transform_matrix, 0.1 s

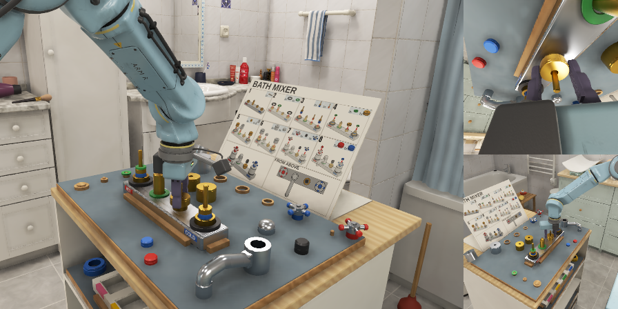R 549 4 874, 0 0 -100, 76 65 0, 38. Base. Camera 188 -541 1179, 64 70 -30, 75 -66 4
matrix: -0.645 0.764 0.001 0.549 0.764 0.645 0.000 0.004 0.000 0.000 -1.000 0.874; gripper: 0.038
base: 0.000 0.000 0.000

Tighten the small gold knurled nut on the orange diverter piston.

matrix: -0.254 0.967 0.001 0.545 0.967 0.254 0.000 0.012 0.000 0.000 -1.000 0.873; gripper: 0.029
